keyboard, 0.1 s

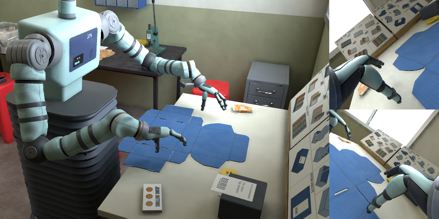R 30 620 899, 42 89 20, 91 -42 -5, 81, tips 13 -11 103, 18 89 104, 3 90 105. L 220 635 1210, 17 95 -28, -86 28 43, 81, tips 13 11 103, 18 -89 104, 3 -90 105. Base. Camera 1462, 1 47 88, 100 -2 0

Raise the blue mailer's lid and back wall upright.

R> a11 r3 w14 i4 q1 L> d9 s3 k3 e1 j3
